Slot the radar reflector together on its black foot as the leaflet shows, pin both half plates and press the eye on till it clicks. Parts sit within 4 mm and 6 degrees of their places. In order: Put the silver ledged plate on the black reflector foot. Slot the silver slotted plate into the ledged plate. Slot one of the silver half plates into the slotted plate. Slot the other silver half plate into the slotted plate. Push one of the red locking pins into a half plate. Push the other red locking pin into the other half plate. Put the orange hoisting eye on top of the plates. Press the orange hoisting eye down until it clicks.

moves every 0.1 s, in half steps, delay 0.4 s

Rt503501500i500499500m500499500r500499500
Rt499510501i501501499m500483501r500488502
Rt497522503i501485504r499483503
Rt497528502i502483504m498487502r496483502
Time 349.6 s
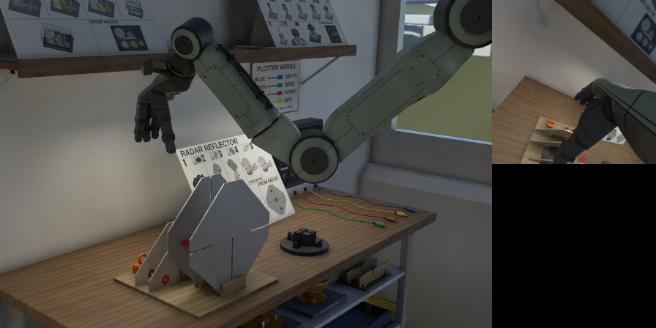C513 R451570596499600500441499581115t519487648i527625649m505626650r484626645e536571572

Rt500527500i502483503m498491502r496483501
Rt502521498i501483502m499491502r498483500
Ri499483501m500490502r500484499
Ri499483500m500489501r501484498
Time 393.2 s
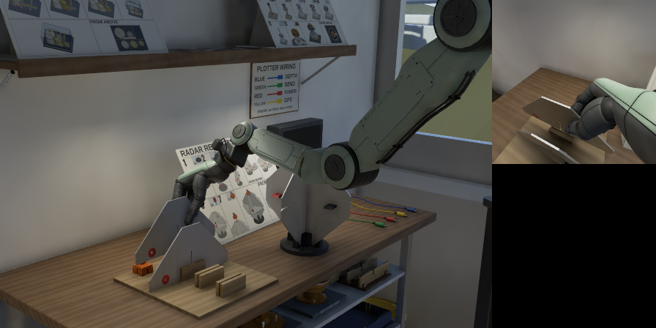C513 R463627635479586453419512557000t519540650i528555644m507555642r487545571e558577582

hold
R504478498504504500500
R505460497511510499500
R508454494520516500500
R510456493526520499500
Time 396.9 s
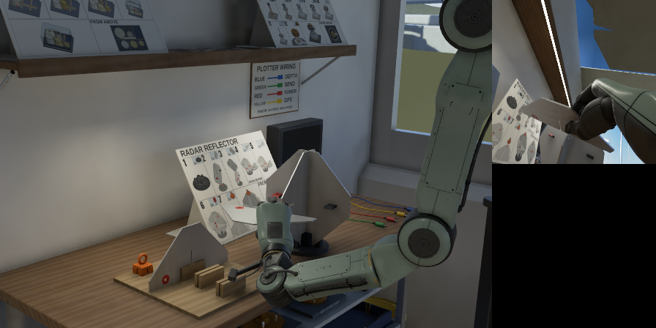C513 R517622628503517599499401517000t519540650i528555644m507555642r487545571e588600537

hold
R502500499
R502500499501500502500
hold
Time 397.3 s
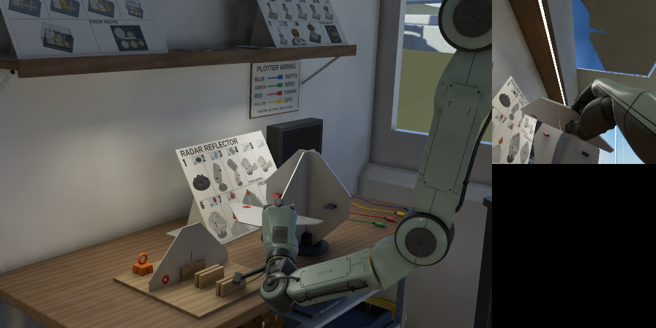C513 R520623628506513599499401513000t519540650i528555644m507555642r487545571e587600537

R500498500
hold
hold
R501498502502500499500
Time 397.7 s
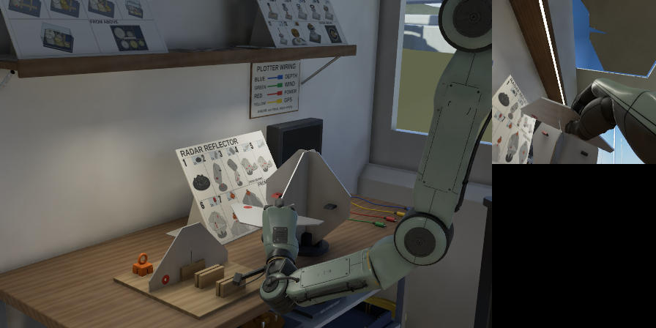C513 R520623628507513599500401513000t519540650i528555644m507555642r487545571e587600538

R503496505
R503496505503502501500
R503496505
R503496507
R506498508
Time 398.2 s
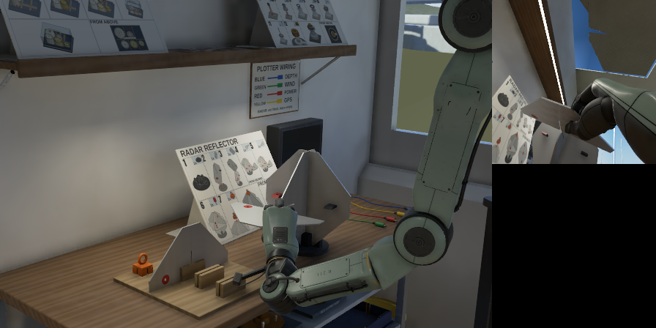C513 R520623628507512599499401512000t519540650i528555644m507555642r487545571e587600538

R511500515
R516498521
R522498527
R523498531
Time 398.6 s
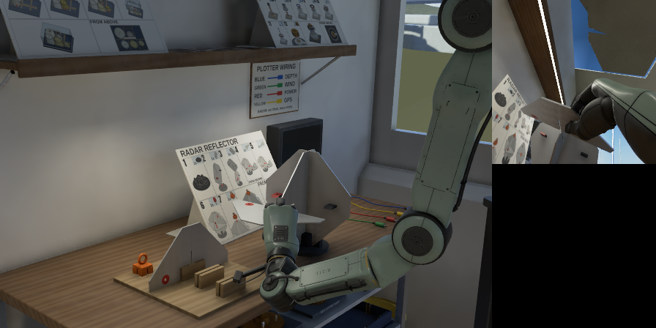C513 R521623630508512599500401512000t519540650i528555644m507555642r487545571e587600538

R524498533
R524500533
R524500533
R524498533
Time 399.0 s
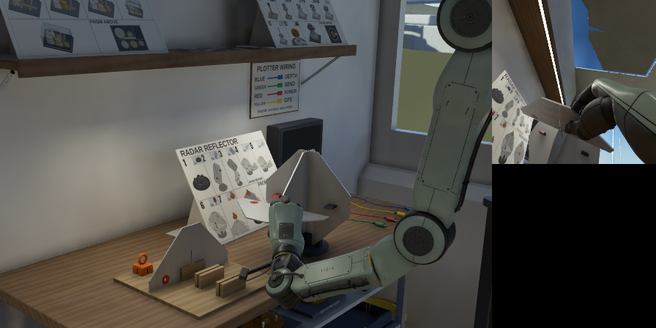C513 R526622636508512599500401512000t519540650i528555644m507555642r487545571e588600539

R523498531
R523498531
R522500532
R521498530
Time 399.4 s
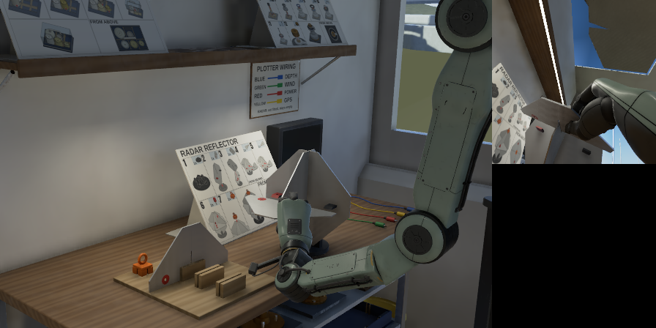C513 R530622643507512599500401512000t519540650i528555644m507555642r487545571e589600540

R521498530
R521498530
R519498526
R517498523
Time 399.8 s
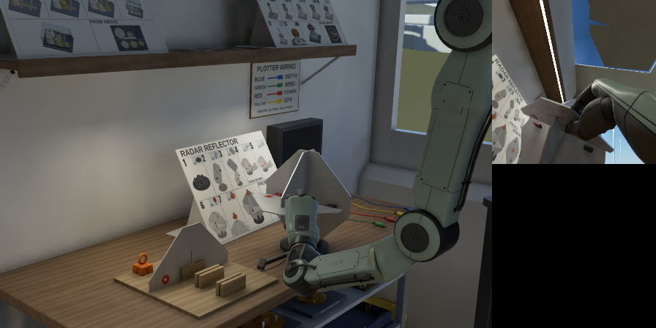C513 R535622651507512599500401512000t519540650i528555644m507555642r487545571e590600541

R512498516
R509498509
hold
R500500500
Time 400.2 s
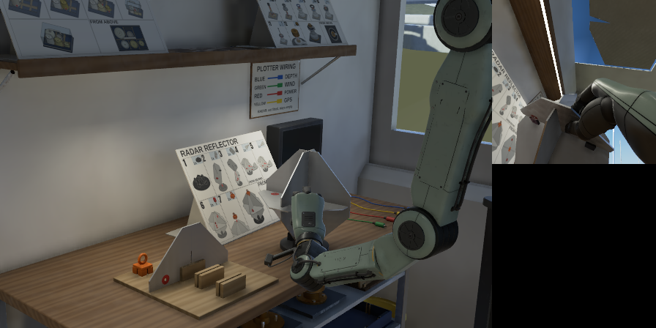C513 R540622657507512599500401512000t519540650i528555644m507555642r487545571e589600543

R500500500
hold
hold
hold
Rt501483499i501510504m500512507
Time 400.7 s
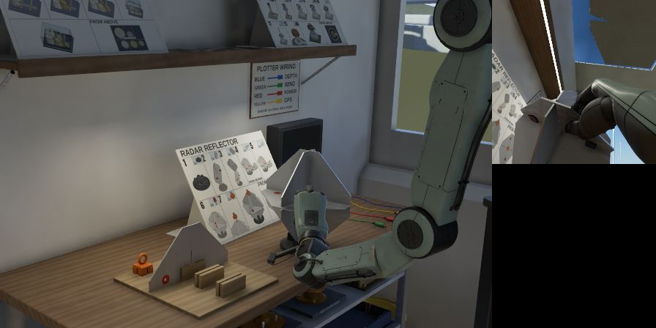C513 R541622659508512599500401512000t519540650i528555644m507555642r487545571e589600544

Rt504485499i501513506m500514508
Rt506484499i501515506
Rt502480498i500508503m500510505
Rt498495500i499502501m499502502
Rt496502500i499498500m499499500
Rt497509501m499496499
hold
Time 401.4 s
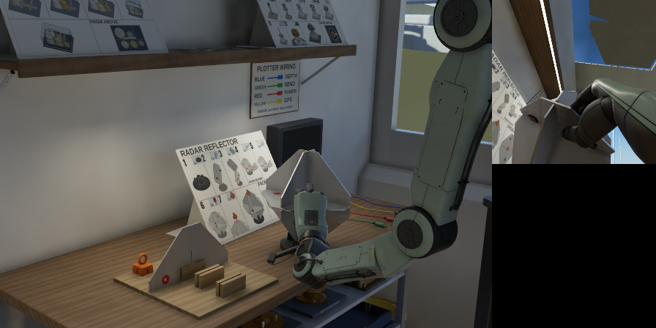C513 R541622659508511599500401512021t522526649i528567649m507567649r487545571e589600544

hold
Rt500502500
hold
hold
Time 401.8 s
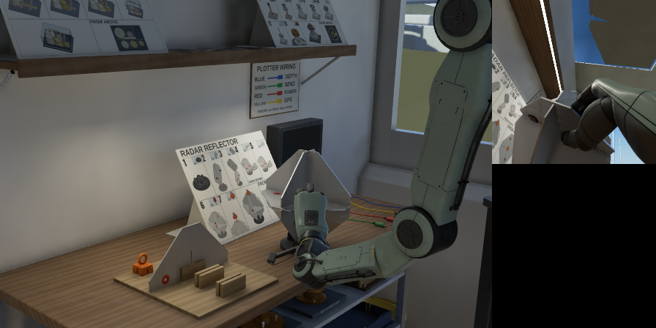C513 R541622659508511599500401511026t520523649i528567650m506569651r487545571e589600544

R500500482
R502500462
R503500439
R499498423501500497500
R476492421496504486500
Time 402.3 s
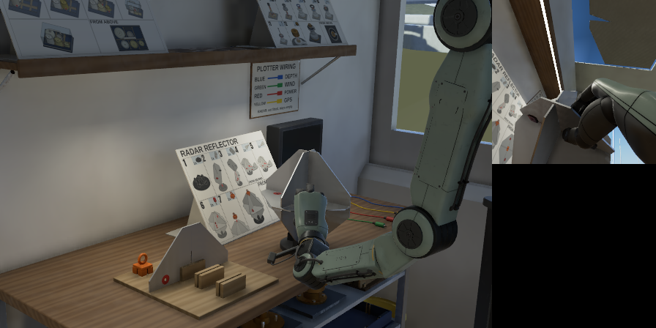C513 R541622659508511599500401511021t520527649i527567650m506567650r487545571e589600544

R450484426493510475500
R436478439491512471500
R431478451490510469500
R429476456489510468500
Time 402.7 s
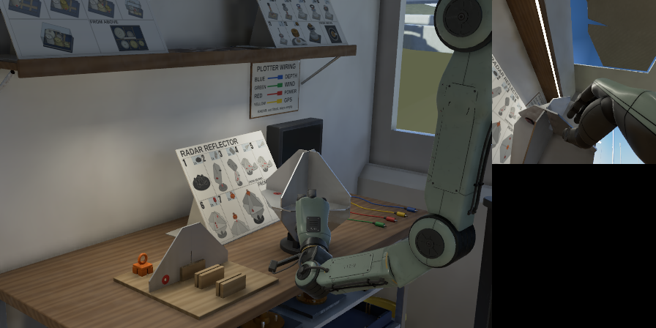C513 R541622644508512599498401512021t520527649i527567650m506567650r487545571e595601536

R430472458489510468500
R429468462488510470500
R427466466486510471500
R426462469486510469500
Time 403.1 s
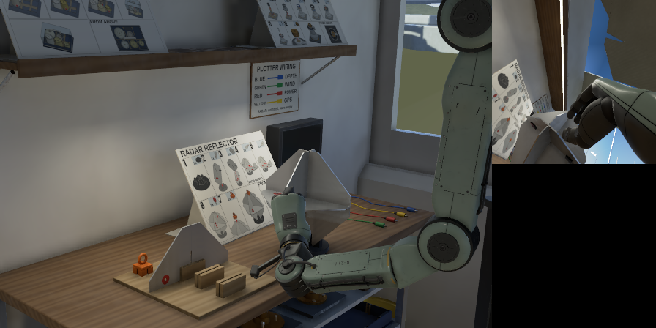C513 R525617629522517596474406522021t520527649i527567650m506567650r487545571e597601533

R426456473484510470500
R425448476483510473500
R424442478483510473500
R425436482481510474500
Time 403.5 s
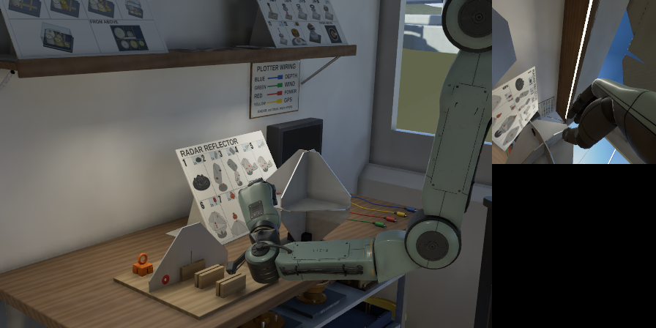C513 R512611622533519593458415532021t520527649i527567650m506567650r487545571e591601535

R426430484481510474500
R428426483481508474500
R432424481480508472500
R435422479480508472500
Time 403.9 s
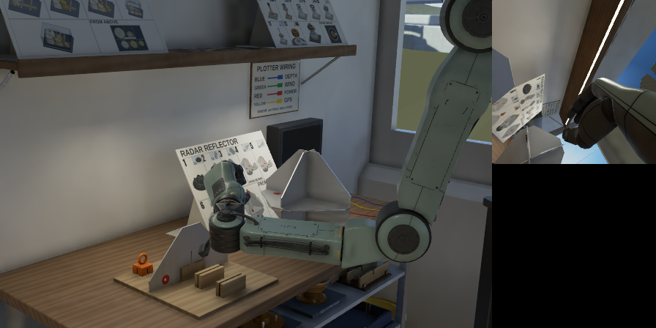C513 R495599616545522587444432547021t520527649i527567650m506567650r487545571e576598536

R436422477481508474500
R436422477481508474500
R437422479481508474500
R439422478479508474500
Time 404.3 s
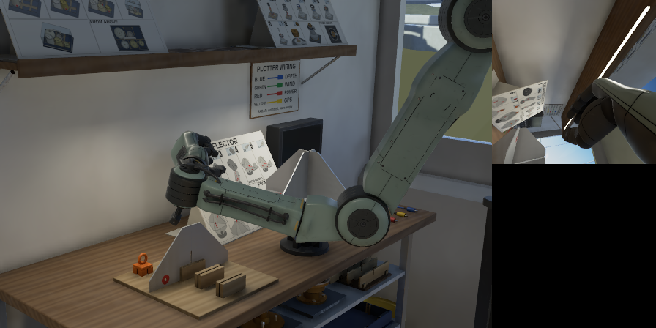C513 R480582612556524579435453560021t520527649i527567650m506567650r487545571e557592537

R439422478479508474500
R441424481481506474500
R446430483483506477500
R458446486485504483500
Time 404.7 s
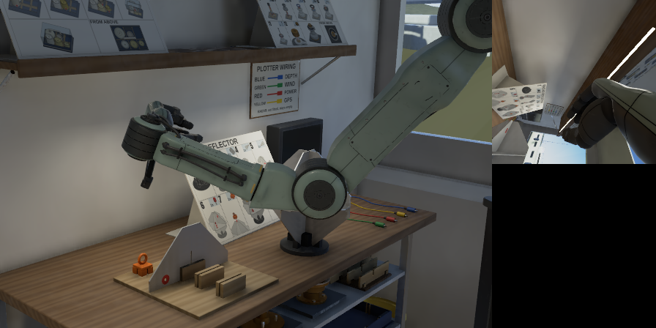C513 R466565607566522572432476569021t520527649i527567650m506567650r487545571e536579537

R472464491490502489500
R487482495494502496500
R497492499497500499500
hold
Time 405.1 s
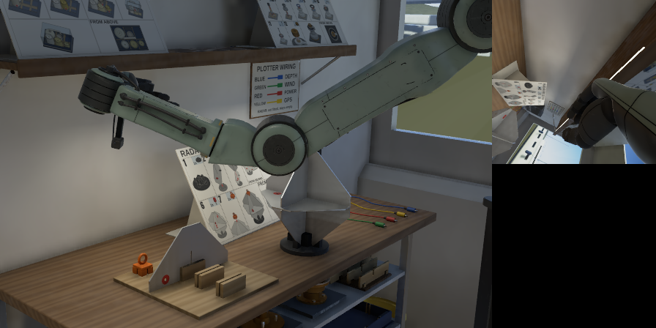C513 R454549602574518565434499575021t520527649i527567650m506567650r487545571e517558537

hold
hold
hold
R500502500
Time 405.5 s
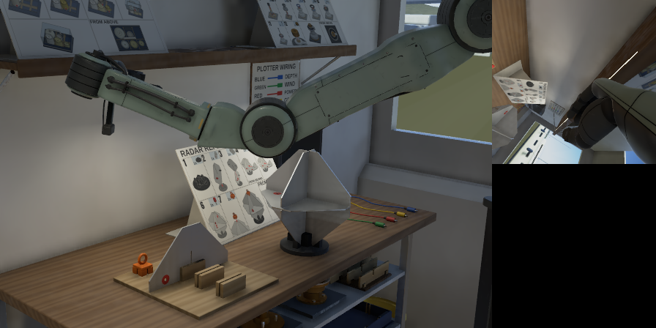C513 R451545601575517564434505575021t520527649i527567650m506567650r487545571e512550537

hold
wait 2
R500502500
R500506500e500506500
R500514500e500514500
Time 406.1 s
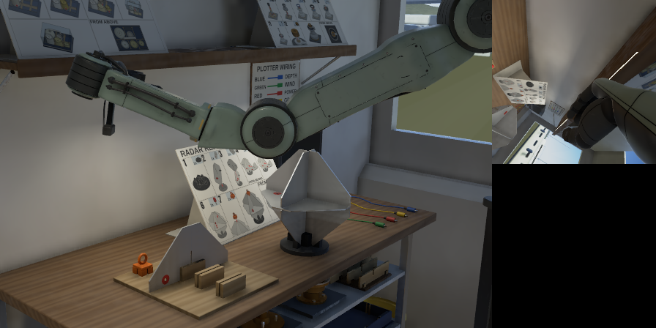C513 R451545601575517564434505575021t520527649i527567650m506567650r487545571e512550537

R500520500e500522500
R500526500e500528500
R500534500e500534500
R500540500e500538500
R500546500e500542500
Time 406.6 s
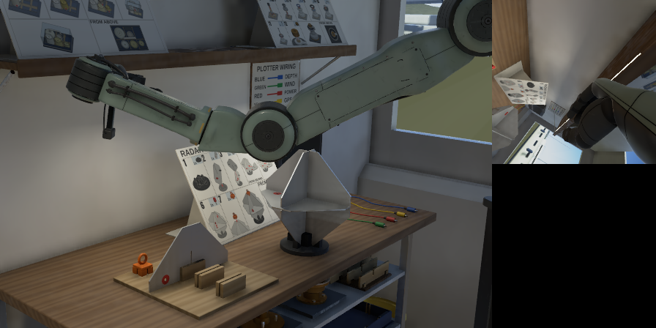C513 R451548601575517564434505575021t520527649i527567650m506567650r487545571e512552537

R500550500e502544499
R500546500e500542500
R500540500e500540500
R500538500e500540500
